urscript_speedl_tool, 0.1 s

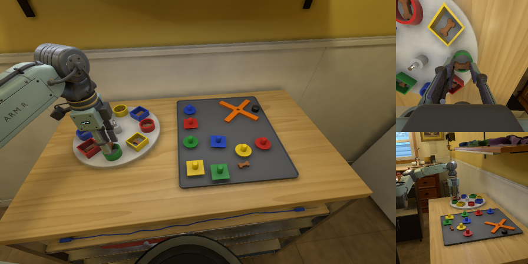R -272 404 351, 0 100 0, 18 0 -98, 34. Base. Head -7 45. Camera 1347, 0 71 70, 100 0 0

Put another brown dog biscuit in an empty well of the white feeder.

speedl(in_tool([0.003, 0.001, 0.010, 0.00, 0.00, 0.00]), a=5)
rq_move(188)
set_base([0.000, 0.000, 0.00])
set_head([0.00, 0.00])
